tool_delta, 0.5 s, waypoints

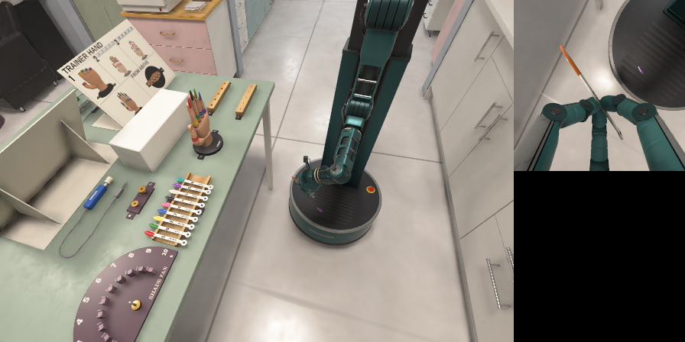R 142 967 642, -16 96 24, 94 23 -26, 0, tips 0 -7 152, 9 5 153, -6 3 152. Base. Camera 1556, -6 79 61, 100 7 0

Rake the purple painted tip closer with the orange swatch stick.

R533510540515500502500t500512493i483490489m514492490
